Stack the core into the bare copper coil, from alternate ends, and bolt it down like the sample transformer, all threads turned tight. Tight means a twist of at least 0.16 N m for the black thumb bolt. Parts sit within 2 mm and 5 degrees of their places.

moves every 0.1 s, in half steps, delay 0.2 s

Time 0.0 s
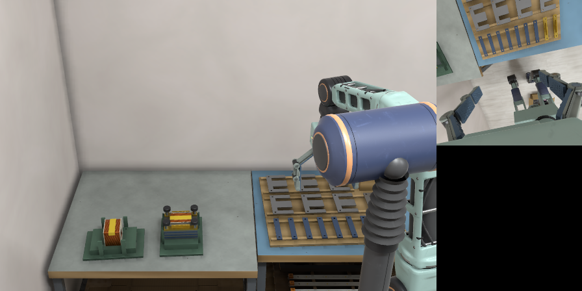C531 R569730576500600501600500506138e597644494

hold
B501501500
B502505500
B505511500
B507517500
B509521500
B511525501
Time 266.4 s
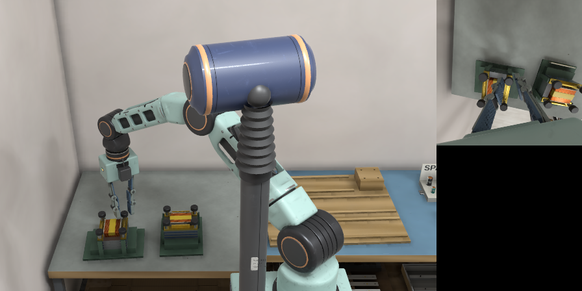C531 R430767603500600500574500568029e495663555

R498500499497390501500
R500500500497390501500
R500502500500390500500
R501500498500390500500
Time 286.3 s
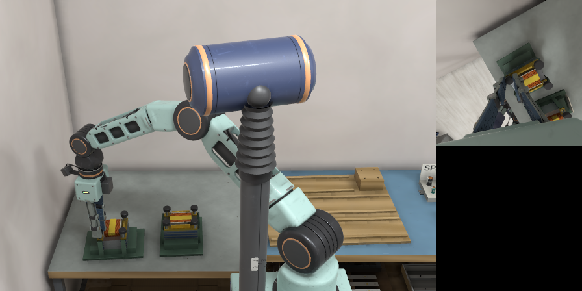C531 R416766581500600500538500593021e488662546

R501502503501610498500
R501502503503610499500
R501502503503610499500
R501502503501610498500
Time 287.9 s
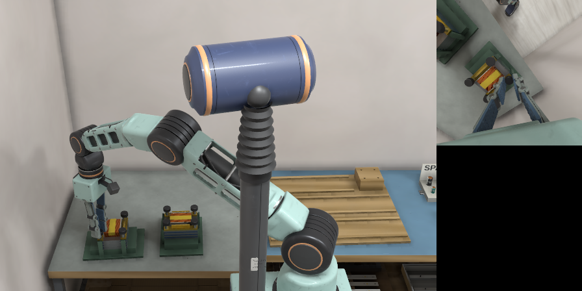C531 R416767581500600499451499413021e476664526

hold
R500500500500500500500
hold
hold
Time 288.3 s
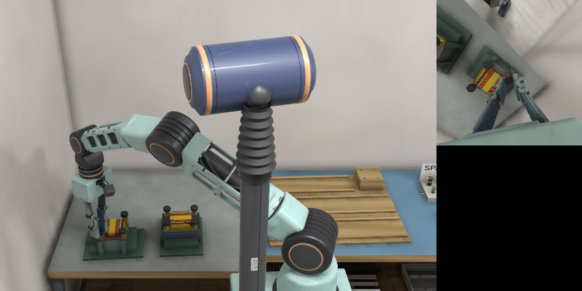C531 R416767581500600499447499415021e476664526

hold
R500500500500498500510
R500500500500500500509
R500500500500500500500
hold
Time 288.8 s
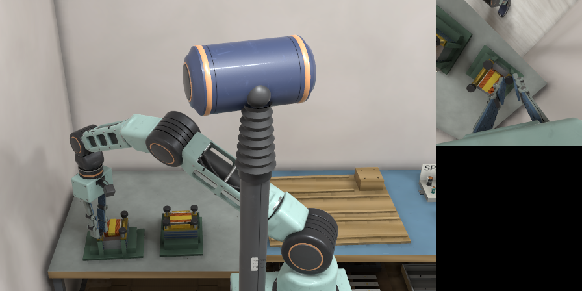C531 R416767581500600499447499415029e476664526

R500500500500494500500
R499500502501458498500
R501500503500414500500
R501502503500394500500
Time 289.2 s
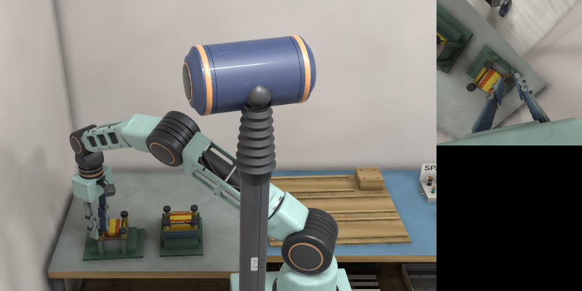C531 R416766581500600500460500409030e476664527

R502500501500390500500
R499500497499390502500
R500500500499390502500
R500500500500390500500
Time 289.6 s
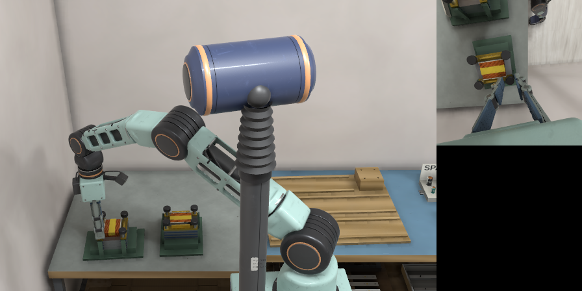C531 R416767581500600500539500408030e479663532

R500500500500390500500
R500500500498390499500
R502500501498390499500
R500500500499392502500
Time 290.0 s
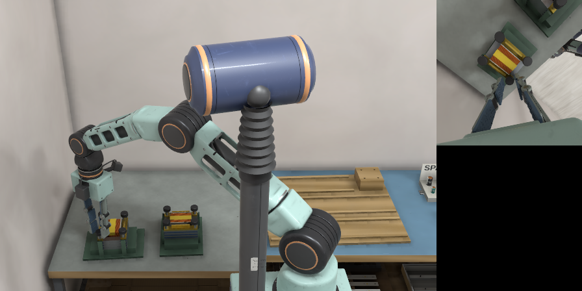C531 R416767581500600500595500468030e482662537

R501500498499390502500
R500500500500390500500
R498500499498390499500
R498500499498392499500
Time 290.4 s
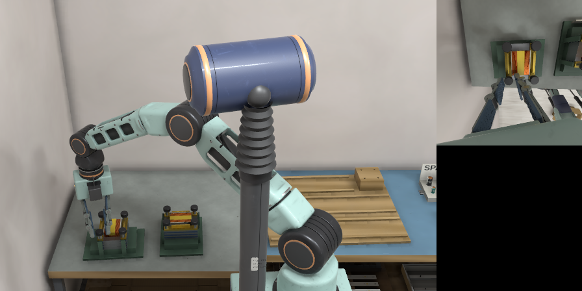C531 R416767581500600501587500549030e486662542

R500500500499390502500
R500500500499390502500
R500500500500390500500
R500502500500390500500
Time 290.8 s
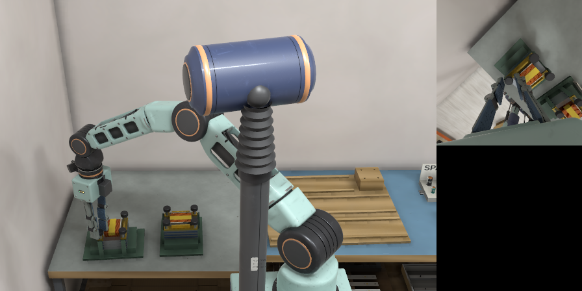C531 R416766581500600500522500598030e489663547

R500500500500390500500
R502500501498390499500
R501500498498390499500
R500500500499392502500
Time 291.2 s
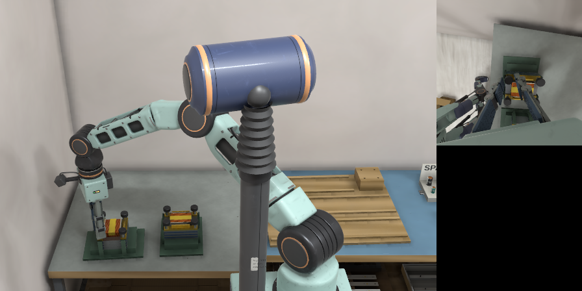C531 R416766582500600500442500581030e491665553

R500500500499390502500
R501502498499390502500
R499502497500390500500
R500498500500390500500
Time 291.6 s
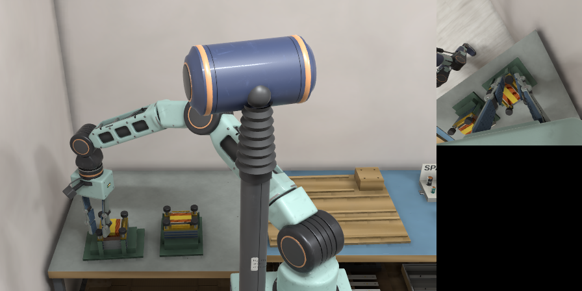C531 R416767581500600500401500512030e494667557

R499498502499392502500
R500500500497390501500
R500500500500394500483
R500502500500434500500
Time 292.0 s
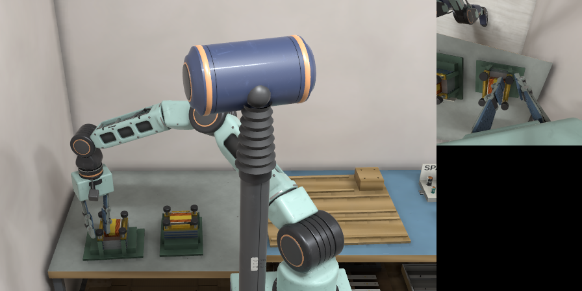C531 R416766582500600500425500434030e497670562

R500500500500476500500
R500500500500496500500
R500500500500506500500
R500500500500542500500
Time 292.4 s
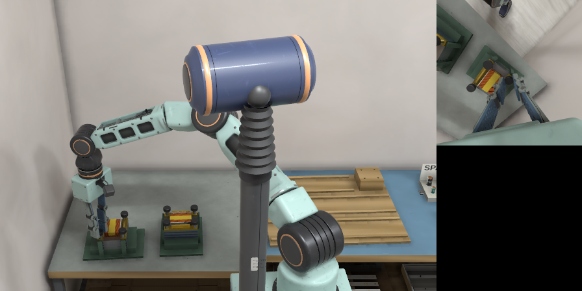C531 R416767581500600500448500414021e497672563

R500500500500584500500
R500500500500606500500
R500502500501610498500
R500502500501612498500
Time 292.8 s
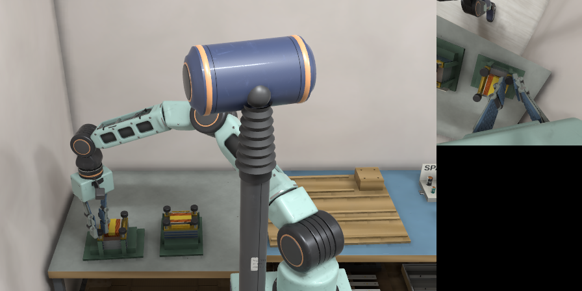C531 R416767581500600500412500452021e496669561

R500502500501612498500
R499502502501608496500
R501502503501610496500
R501502503501610498500
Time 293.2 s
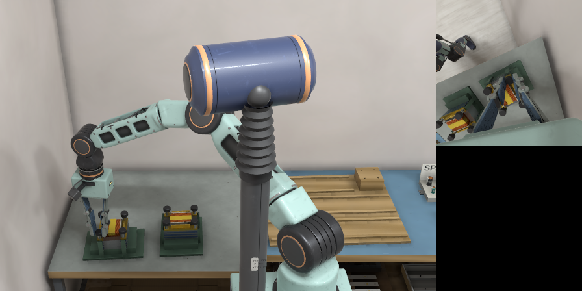C531 R416767581500600500406500534021e493666556

R501502503501608498500
R501502503501610498500
R501502503501610498500
R501502503501610498500
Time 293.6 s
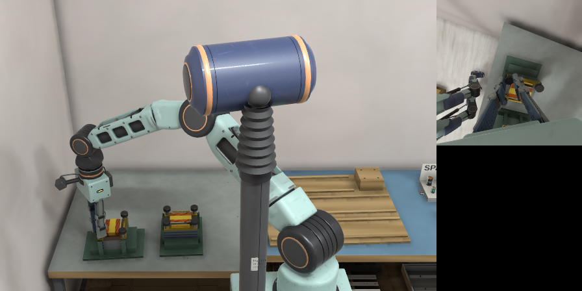C531 R416767581500600500463500593021e491664551

R501502503501610498500
R501502503501608498500
R501500503501610498500
R501500503501612498500
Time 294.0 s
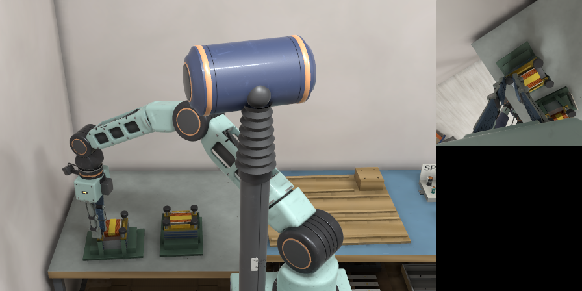C531 R416767581500600500543501590021e488662545

R501500503501612498500
R501500503501608498500
R501500503503608499500
R501500503503610497500
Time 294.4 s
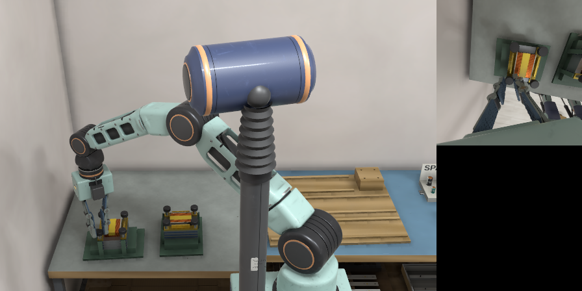C531 R416767581499600499596501527021e485662541

R501500503501610496500
R501500503501610498500
R501500503503610499500
R501500503503610499500
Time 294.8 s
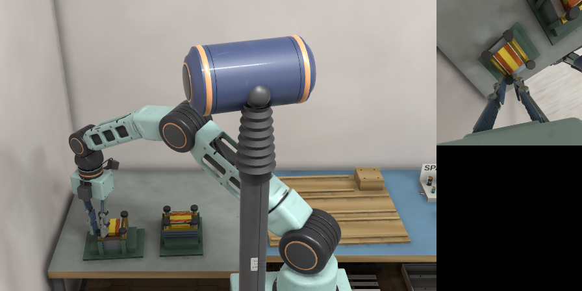C531 R416767581500600499585500447021e481662535

R501500503503610499500
R501500503503610499500
R500500504503610499500
R500500504503610499500
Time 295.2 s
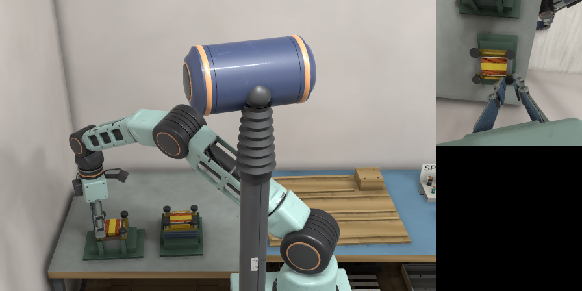C531 R416767581500600499518499402021e478663530

R500500504503606499500
R500500504503568499500
R500500504503524499500
hold
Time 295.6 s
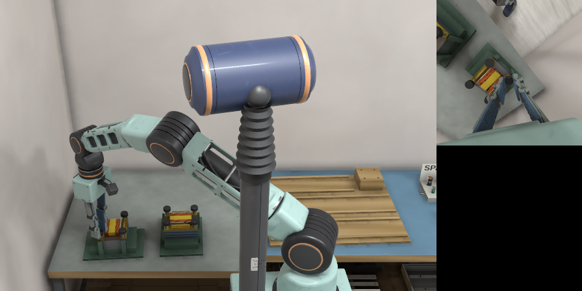C531 R416767581500600499450499414021e476665526

hold
R500500500500500500500
hold
hold
hold
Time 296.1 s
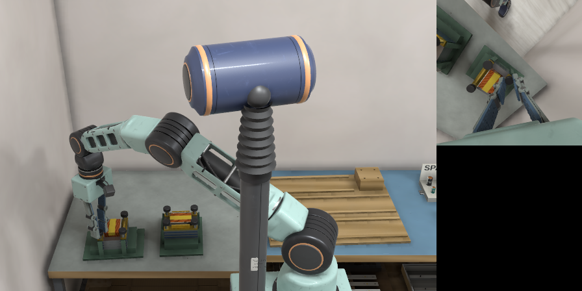C531 R416767581500600499447499415021e476665526

R500500500500498500510
R500500500500498500508
R500500500500500500500
hold
R500500500500486500500
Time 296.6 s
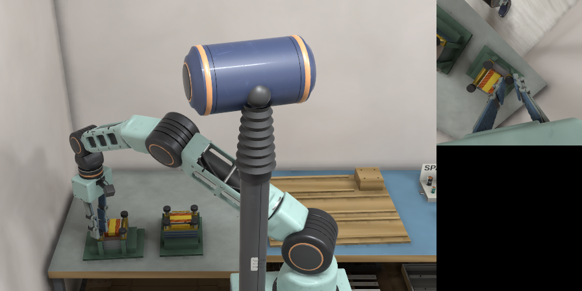C531 R416767581500600499448499415029e476665526

R501500503502444501500
R501500503502406501500
R501500503500392500500
R499500502498390499500
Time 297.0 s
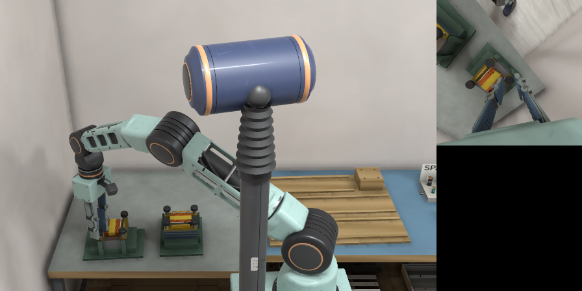C531 R416767581500600500474500404029e477663528

R500500500500390500500
R501500498499390502500
R501500498498390499500
R500500500498390499500
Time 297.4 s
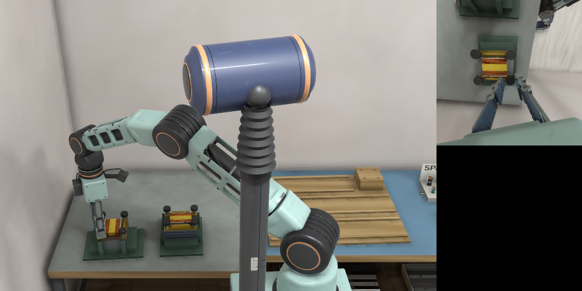C531 R416767581500600500554500416029e480662533

R498500499499390502500
R500500500499390502500
R500500500500390500500
R500500500500392500500
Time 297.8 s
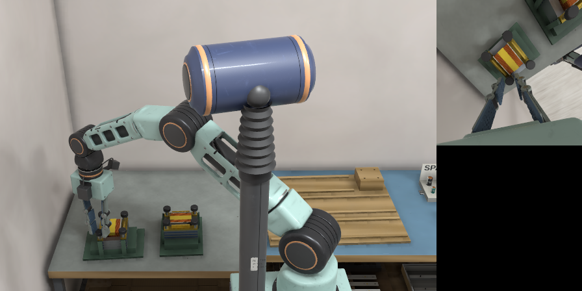C531 R416767581500600500599500484029e484662538

R500500500498392499500
R500500500498390499500
R500502500500390500500
R501502498499390502500
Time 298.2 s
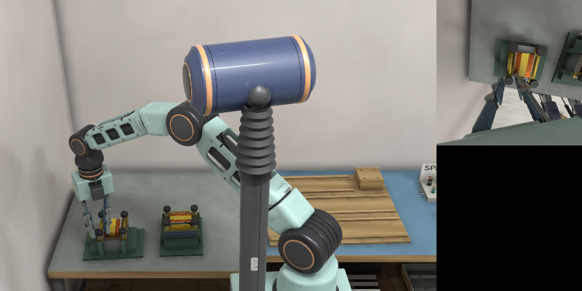C531 R416767582500600500578500562029e486662544

R501500498497390501500
R500500500498390499500
R500500500500390500500
R500500500499390502500
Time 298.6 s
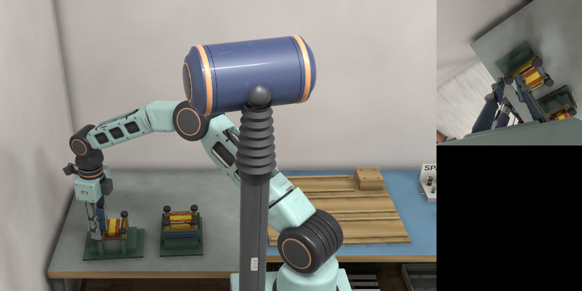C531 R416767581500600500505500600029e489663549

R500500500499390502500
R500500500500390500500
R501500498500390500500
R500500500499392502500
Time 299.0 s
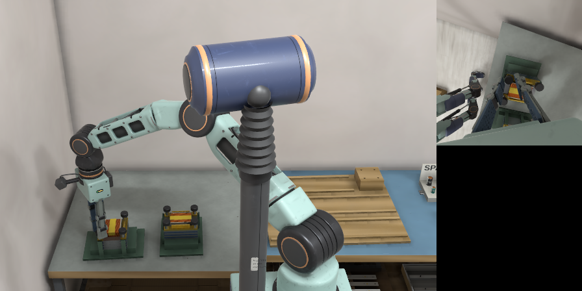C531 R416767581500600500429500571029e492665554

R500500500499390502500
R500500500500390500500
R500500500500390500500
R500500500500390500500
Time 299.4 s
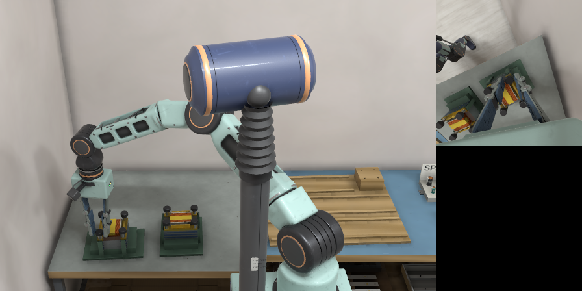C531 R416767581500600500400500495029e495668559

R500502500498392499500
R498500499497404501484
R500500500499444502500
hold
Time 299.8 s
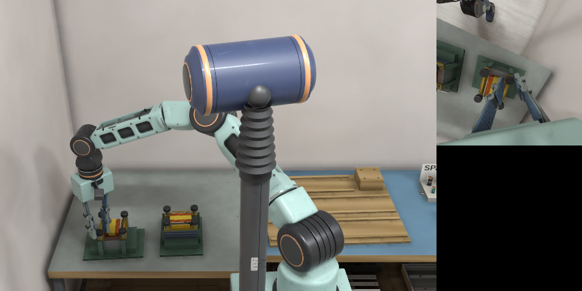C531 R416767581501600500436500424029e497671563

R500500500
hold
R500500500500500500491
hold
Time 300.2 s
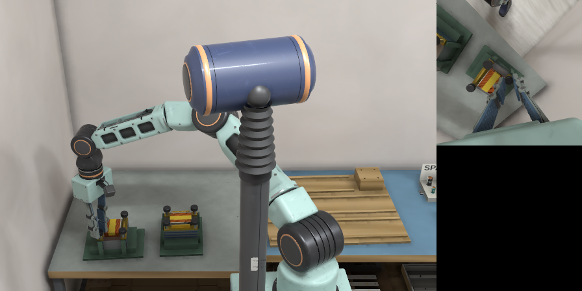C531 R416767581500600500448500414021e497671563

hold
R500500500501544498500
R500500500501588498500
R500500500501602498500
R500500500501602498500
R500500500501602498500
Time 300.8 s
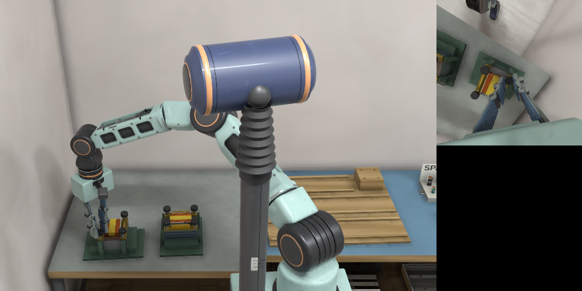C531 R416767581500600500417500444021e496669560

R500500500501604498500
R500500500501604498500
R500500500501604496500
R500500500501604496500
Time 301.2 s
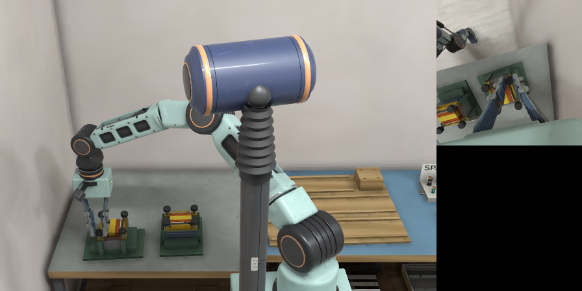C531 R416767581499600500402499518021e494666556

R502500501501602498500
R502500501500602500500
R501500503501602498500
R501500503501604498500
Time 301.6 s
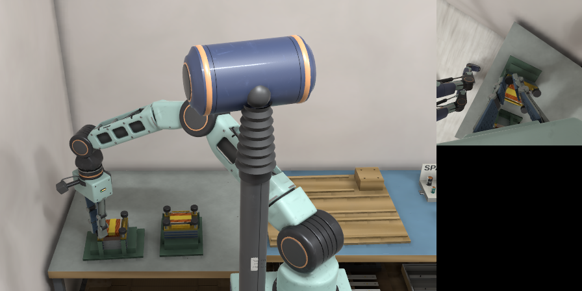C531 R416767581500600500443500582021e491664551

R501500503501604498500
R501500503501602498500
R501500503501604498500
R501500503503604499500
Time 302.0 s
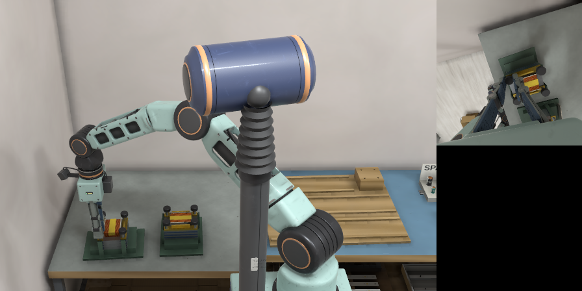C531 R416767581500600500518500598021e488663546

R501500503503604499500
R501500503503602499500
R501500503501602498500
R501500503501604498500
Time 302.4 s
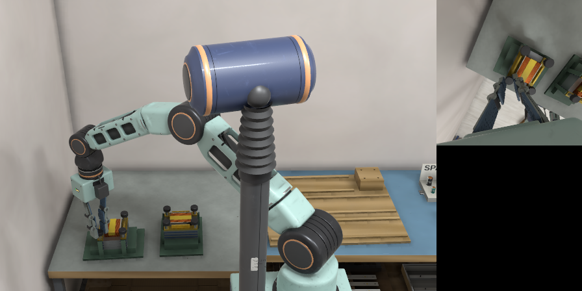C531 R416767581500600499582500557020e485662541

R501500503503604499500
R501500503503604499500
R501500503501602498500
R501500503501604498500
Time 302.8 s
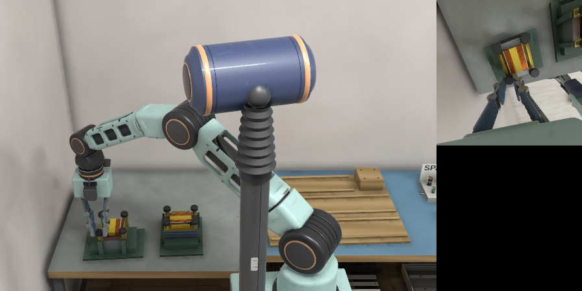C531 R416767581500600500598500482020e482662537

R501500503501604496500
R501500503501604498500
R501500503503600499500
R501500503503574499500
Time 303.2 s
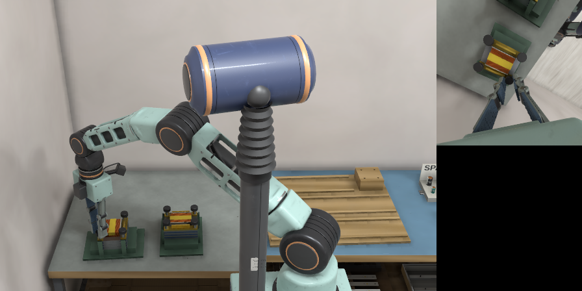C531 R416767581500600499557499418021e479663532

R500500500500480500500
hold
hold
hold
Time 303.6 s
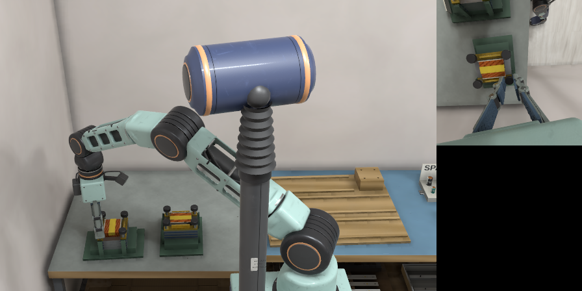C531 R416767581500600500539500408021e479663531

hold
R500500500500498500514
hold
hold
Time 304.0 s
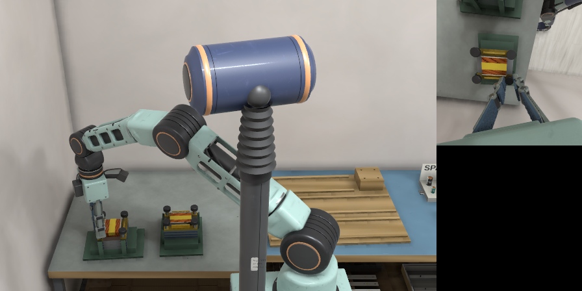C531 R416767581500600500540500409021e479663531

hold
R500498500500490500500
R500484500499448502500
R500472500499406502500
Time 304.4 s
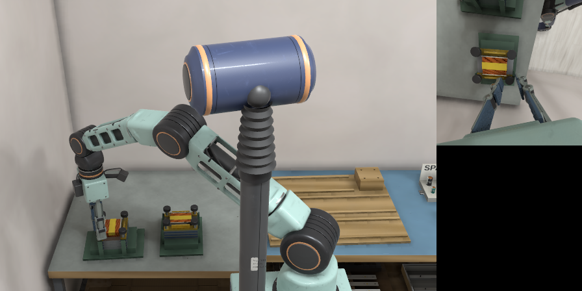C531 R416767581500600500543500410035e479663531

R503472499500386500500
R504480500500384500500
R515492501500386500500
R523498502500384500500
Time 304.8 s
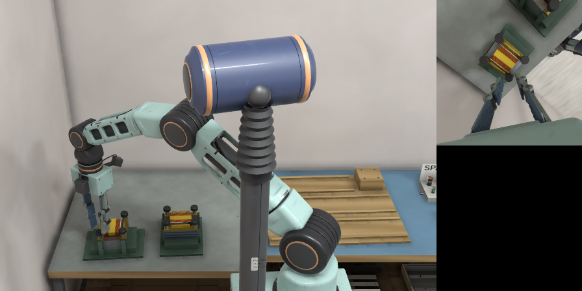C531 R416761581500600500594500467035e484659535

R526500503500384500500
R531500503498384499500
R535500504497386501500
R535500504499386502500
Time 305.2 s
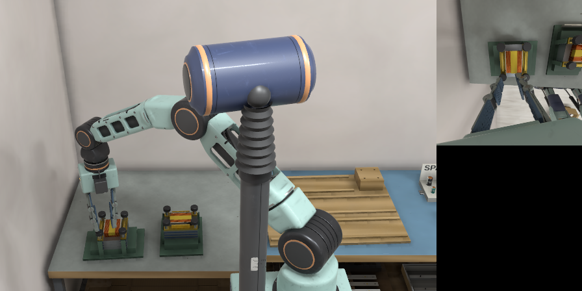C531 R422761582500600500585500552035e490655541

R533500504500384500500
R529500502500384500500
R523500502500386500500
R516500502500386500500
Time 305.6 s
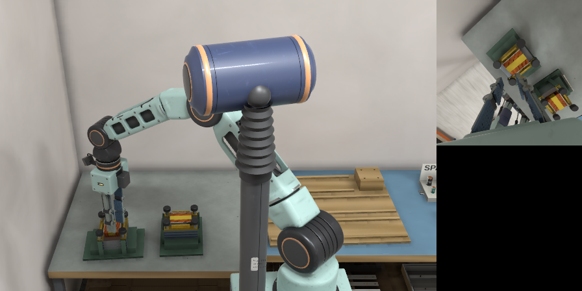C531 R429761583500600500515500599035e499652546

R508500501500386500500
R504500500498386499500
R501500498498386499500
R500502500499386502500
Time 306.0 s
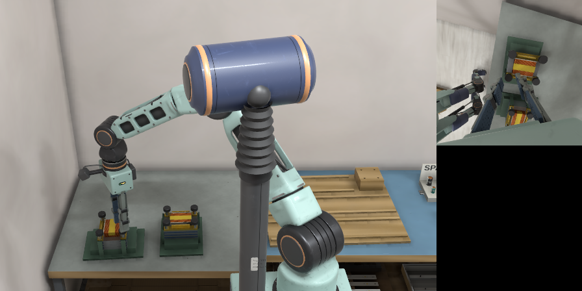C531 R432761583500600500433500575035e504653552

R500500500499384502500
R500500500499384502500
R498500499499386502500
R500500500500386500500
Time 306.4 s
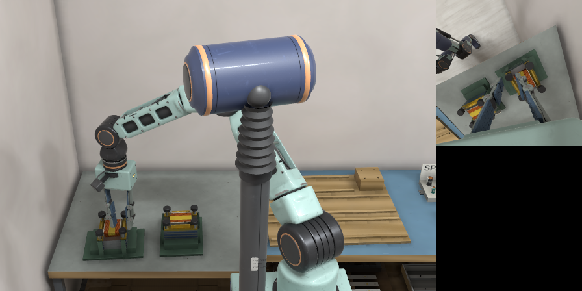C531 R431761583499600500400499496035e508656559

R500500500500386500500
R500502500499398502500
R500500500499438502500
hold
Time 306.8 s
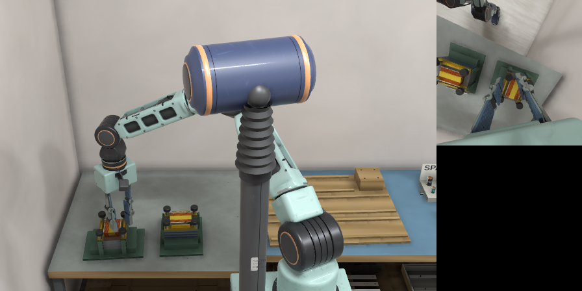C531 R431761583500600500436500423035e511660564

R498500499500498500500
R500502500
R500504500500500500497
R501510498
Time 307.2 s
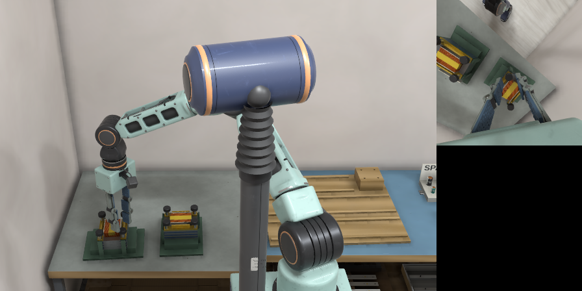C531 R431761583500600499443499418035e511661565

R501520498500500500496
R503524499
R500520500500500500483
R500510500
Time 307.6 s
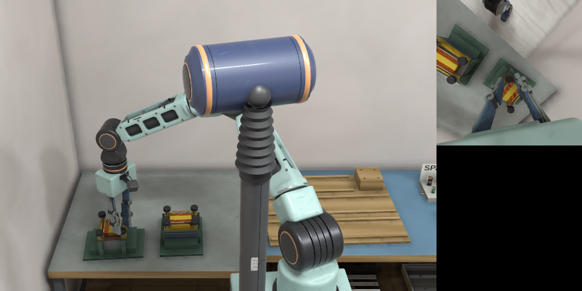C531 R432765583500600500443500418030e511662566

hold
hold
R500502500500512500500
R500502500500552500500
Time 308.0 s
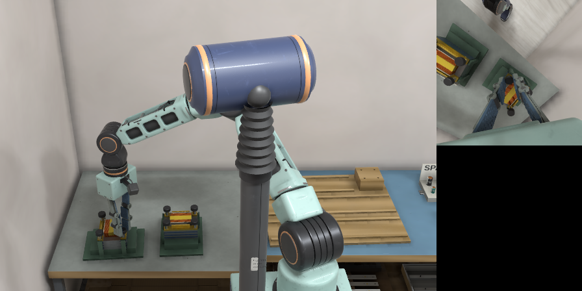C531 R432766583500600500443500418021e510662566

R500502500501590498500
R500502500501606498500
R500504500501610498500
R500504500501610498500
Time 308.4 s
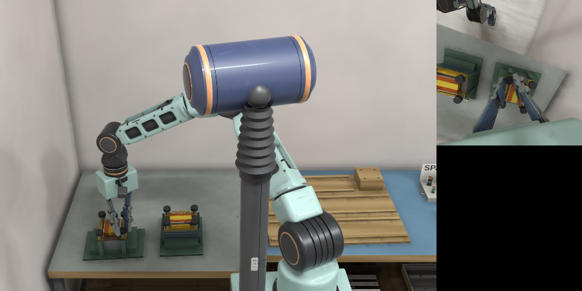C531 R432766583499600500407499462021e508659562

R500504500501610498500
R500504500501610498500
R500504500499610497500
R500504500499610497500
